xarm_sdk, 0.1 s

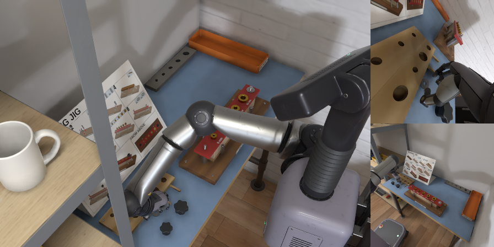R 448 -21 17, 0 0 -100, -34 -94 0, 20, tips 13 17 90, 14 62 91, 5 36 62, -8 34 55. Base. Camera 124 531 1113, 26 -62 -74, -92 -39 0
arm.set_servo_cartesian([447.8, -21.0, 16.9, 179.8, -0.1, -20.0])
arm.set_gripper_position(211)
arm.move_thumb(13.1, 16.5, 90.1)
arm.move_index(13.8, 61.9, 91.1)
arm.move_middle(5.3, 36.4, 62.2)
arm.move_ring(-8.3, 33.9, 55.3)
base.move(0.0, 0.0, 0.0)

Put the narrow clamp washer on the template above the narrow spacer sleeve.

arm.set_servo_cartesian([448.5, -21.4, 11.2, 179.8, -0.1, -20.0])
arm.set_gripper_position(213)
arm.move_thumb(13.1, 16.9, 90.0)
arm.move_index(13.6, 61.1, 90.9)
arm.move_middle(5.3, 36.6, 62.0)
arm.move_ring(-8.3, 34.0, 55.3)
